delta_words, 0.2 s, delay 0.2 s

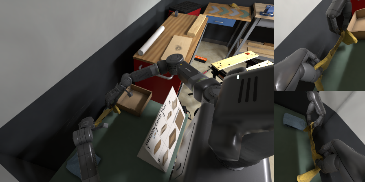R -188 745 498, -13 99 -9, -88 -16 -44, 0, tips 16 45 122, 22 59 125, 4 54 123, -13 53 122, -27 55 110. L -280 744 346, 0 99 13, 41 12 -90, 0, tips 15 -47 121, 20 -59 125, 4 -57 124, -12 -54 122, -27 -56 109. Base. Camera 1689, -2 76 65, 100 2 0

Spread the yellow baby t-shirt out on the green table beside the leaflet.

R right 5 down 1 near 2 tipright 1t503519491i499485494m500497498r500500500l500500500 L right 4 down 1 near 2 tipnear 1t503482491i500515494m500504498r500500500l500499500 B500500500
